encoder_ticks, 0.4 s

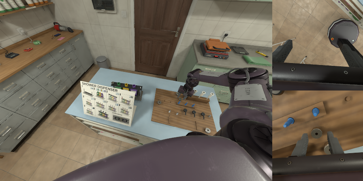R joints 78 62 -122 58 -49 16 -40, 445 -560 49, 0 0 -100, 73 68 0, 42. L joints 16 137 -17 111 -76 43 103, 326 483 458, 0 0 -100, 0 -100 0, 110. Torso joints 905. Base. Head -17 52. Camera 127 -23 749, 59 -18 -79, -30 -95 0
2940,2756,655,2710,1486,2232,1597,42,2235,3610,1856,3314,1186,2542,3216,110,905,0,0,2048,1850,2639

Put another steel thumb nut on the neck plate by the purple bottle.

2885,2718,659,2654,1525,2256,1605,2,2235,3610,1856,3314,1187,2542,3216,110,905,0,0,2048,1852,2639
